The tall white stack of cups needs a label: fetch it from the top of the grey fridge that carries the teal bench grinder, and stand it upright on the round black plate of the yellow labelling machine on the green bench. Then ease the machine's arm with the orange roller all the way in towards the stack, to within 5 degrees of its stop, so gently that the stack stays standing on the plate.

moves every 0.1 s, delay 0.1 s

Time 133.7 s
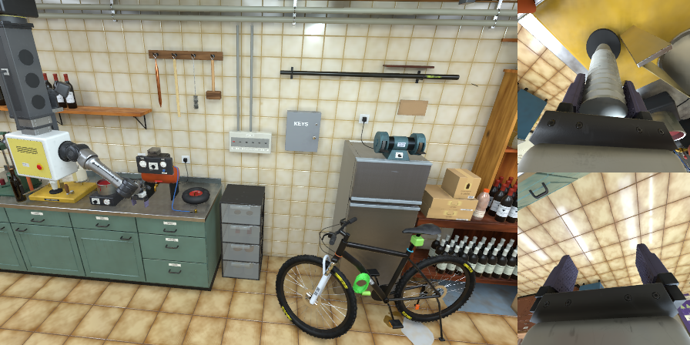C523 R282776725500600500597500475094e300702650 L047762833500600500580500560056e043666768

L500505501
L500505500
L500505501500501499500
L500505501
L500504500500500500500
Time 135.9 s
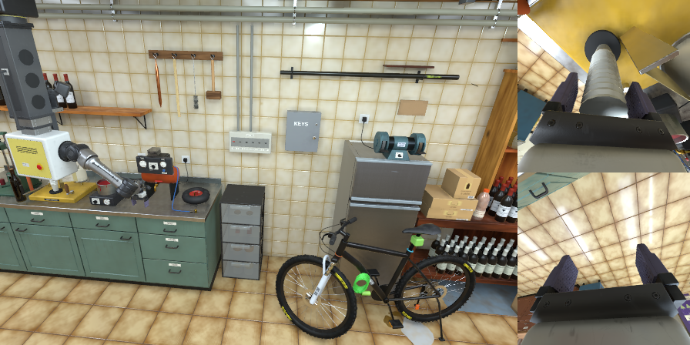C523 R282776725500600500597500475094e300702650 L047766833500600500580500560076e044669769

L500490500
L500480500
L499468500501500501500
L497461498502500502497
L493465491505501503500
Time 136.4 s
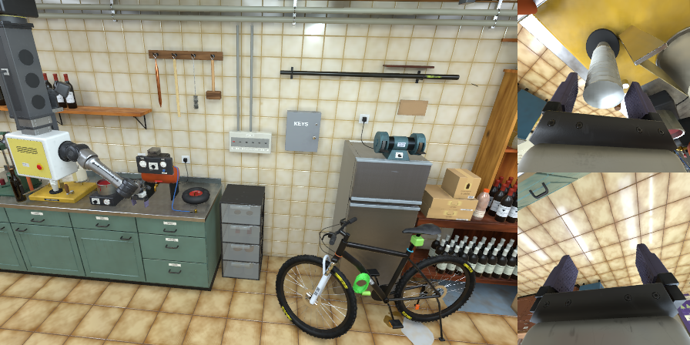C523 R282776725500600500597500475094e300702650 L047758833499600501580500560076e041664766

L488476483507502505500
L481488471508502506495
L474497462509501507489
L469504456510501507500
L468508455510502507494
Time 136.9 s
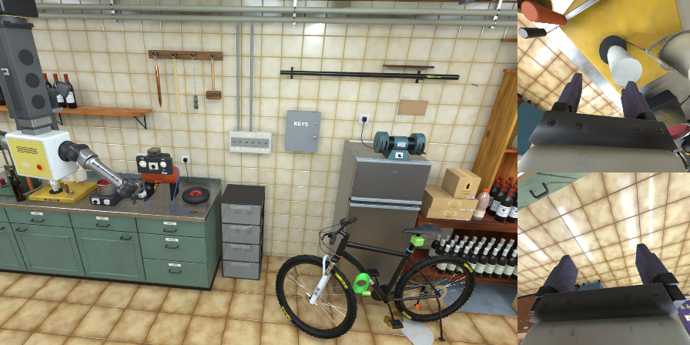C523 R282776725500600500597500475094e300702650 L039746822490599514582500558062e027658748

L465513458510502507500
L463518463511502507496
L460525471511502507500
L460531478511501508497
L462534486511501507500
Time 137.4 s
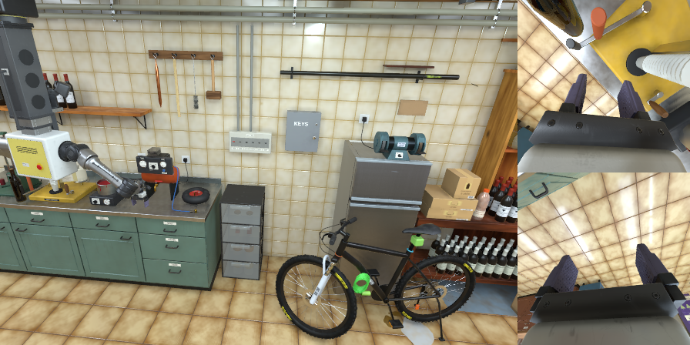C523 R282776725500600500597500475094e300702650 L020755801478592533583500555052e018658726

L465535491510502506495
L470534497507502505500e510512526
L477532504504501503496e512519528
L483532511502500502500e513527525
L487532514501500501496e515530524
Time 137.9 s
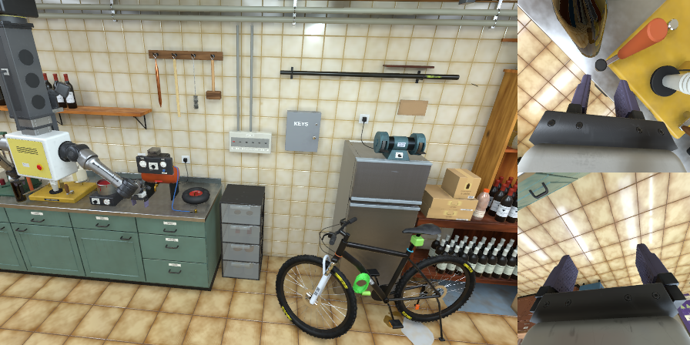C523 R282776725500600500597500475094e300703650 L002772798471583547585500553039e022663735

L490529514
L493522514500499500483
L495512508500499500500
L498505504
hold
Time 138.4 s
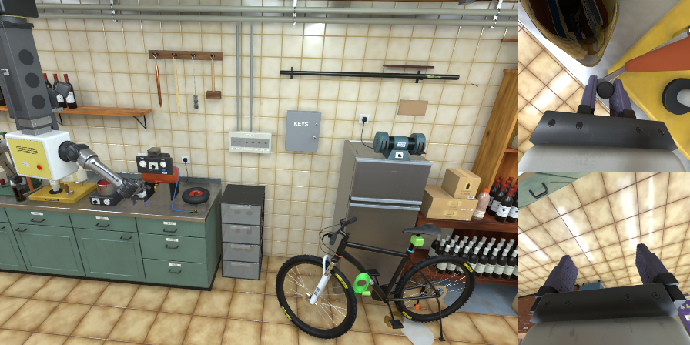C523 R282776725500600500597500475094e300702650 L000785804470583547585500553022e028676744

L500502502
L500502502500500500496
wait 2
L503501501
L507501500
L513501498
L517501497
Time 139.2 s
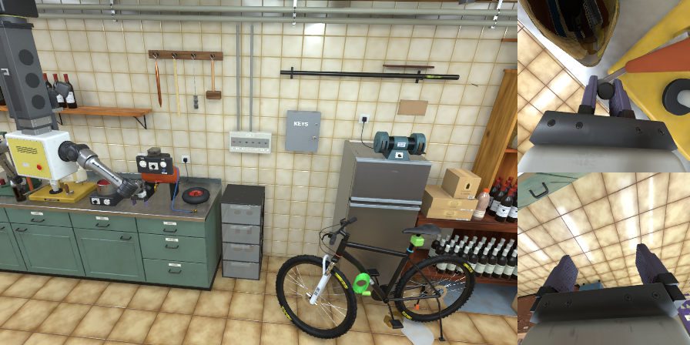C523 R282776725500600500597500475094e300702650 L000785804470583547584500554022e028676744

L521501497
L524501497
L526501498
L527501499
L528501501
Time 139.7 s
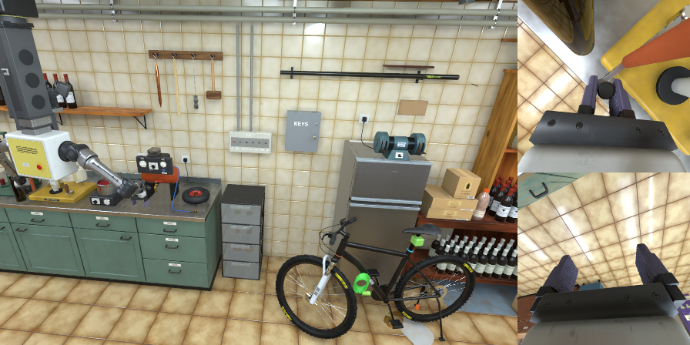C523 R282776725500600500597500475094e300702650 L008785801470583547584500554022e027674743

L528501502
L528501503
L527501504e504501508
L527501506500501500507
L528501507
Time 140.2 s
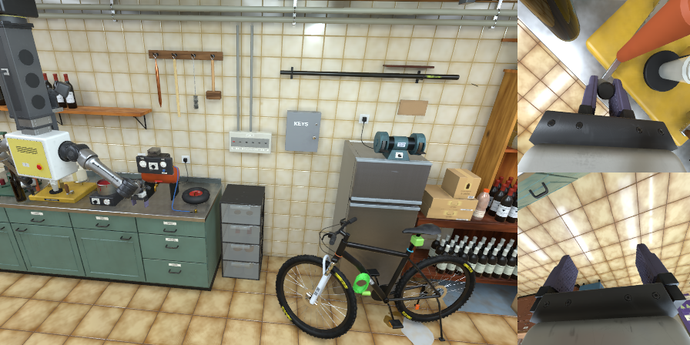C523 R282776725500600500597500475094e300702650 L022785801470583547584500554021e027674744

L527501508
L527501509
L526501510
L524501510
L521500510
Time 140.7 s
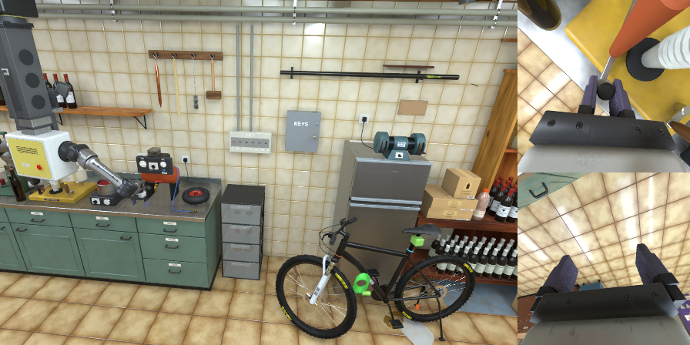C523 R282776725500600500597500475094e300702650 L035785804470583547584500554022e030675748

L518500509
L513500507
L509500505
L505500503
L502500502
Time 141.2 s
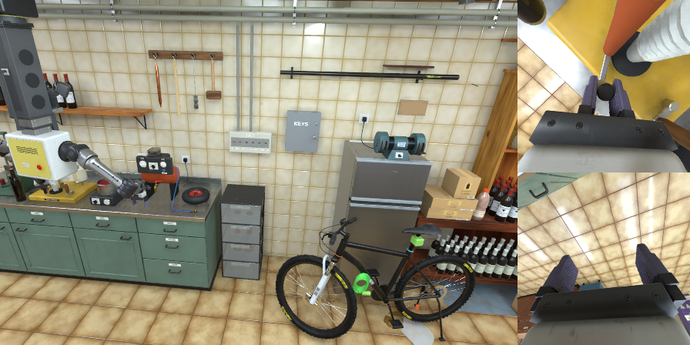C523 R282776725500600500597500475094e300702650 L043785808470583548585500553022e032677751

hold
hold
L501500501
L502500502
L504500503
L504500503
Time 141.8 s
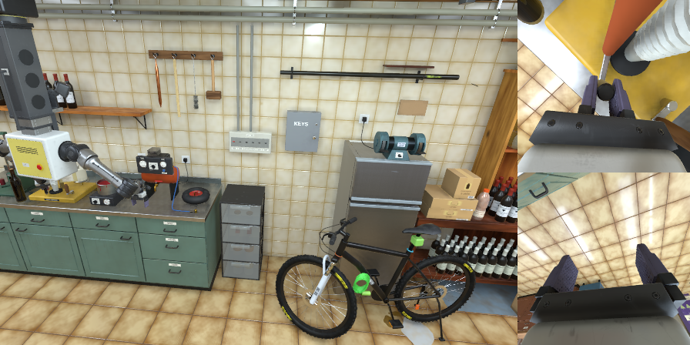C523 R282776725500600500597500475094e300702650 L044785808470583547585500553022e033677752

L504500503e503498505
L504500503
L504500503
L500500500
hold
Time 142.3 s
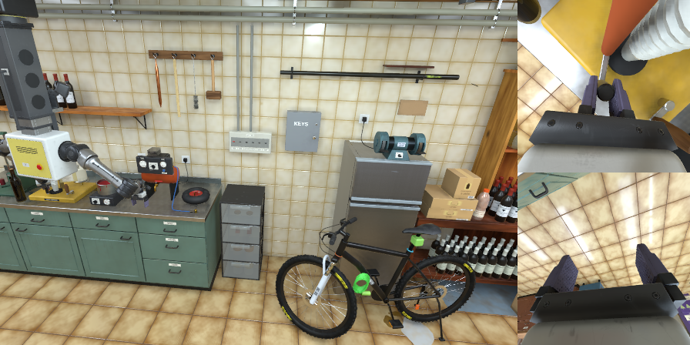C523 R282776725500600500597500475094e300702650 L045785809470583547585500553022e034677754

hold
hold
hold
hold
L500500500500500500518
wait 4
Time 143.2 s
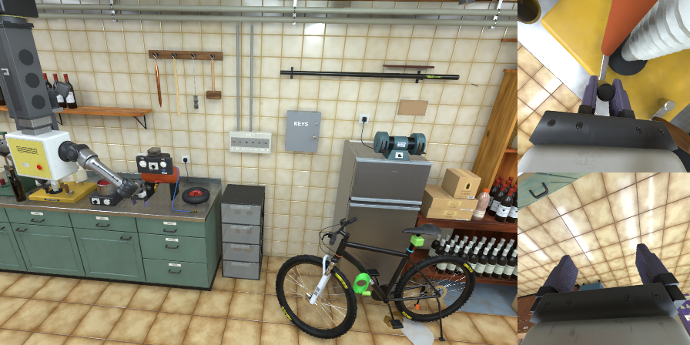C523 R282776725500600500597500475094e300702650 L045785809470583548585500553025e034677753

hold
hold
L502494497
L505486492500500500506
L510477485
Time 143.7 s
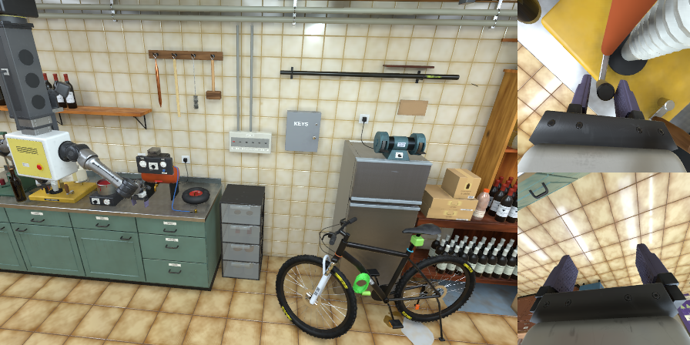C523 R282776725500600500597500475094e300702650 L046785809470583548585500553040e033677753

L513470478500500500530
L517467472
L520467467500500500540
L521471467500500500537
L519475471500500500535
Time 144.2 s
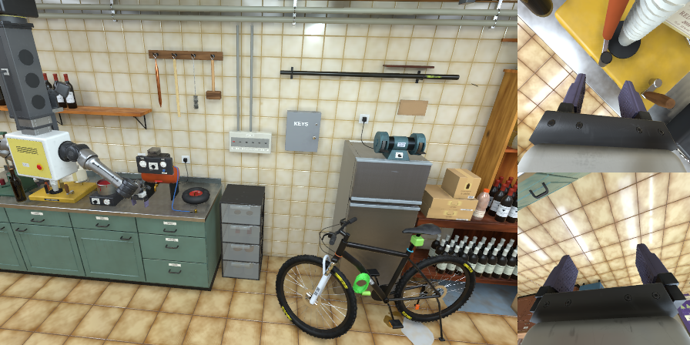C523 R282776725500600500597500475094e300702650 L053769796470583548585500553059e026668743

L514482478
L509488485
L505494492
hold
hold
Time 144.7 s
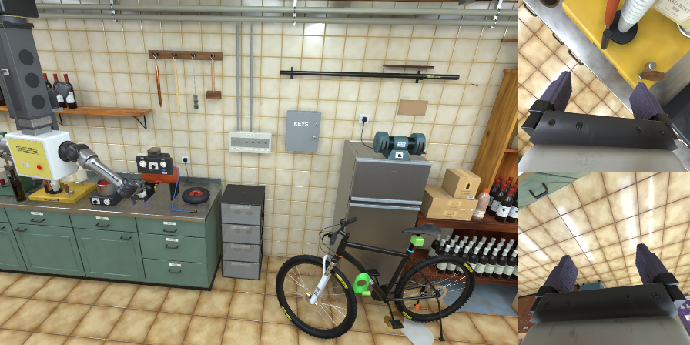C523 R282776725500600500597500475094e300702650 L060760786470583548585500553094e022664737

hold
hold
hold
L499501500
hold
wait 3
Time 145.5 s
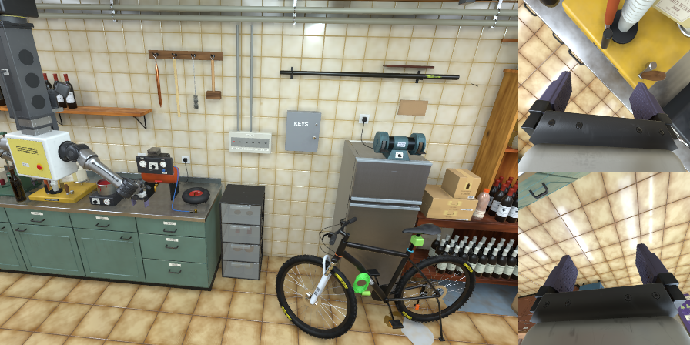C523 R282776725500600500597500475094e300702650 L060761786470583548585500553094e022664737

hold
hold
hold
hold
hold
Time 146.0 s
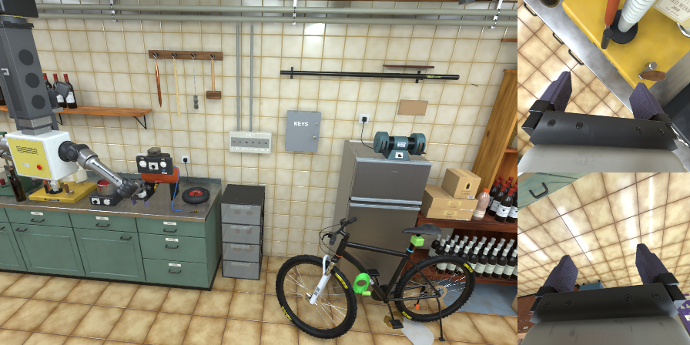C523 R282776725500600500597500475094e300702650 L060761786470583548585500553094e022664737

done
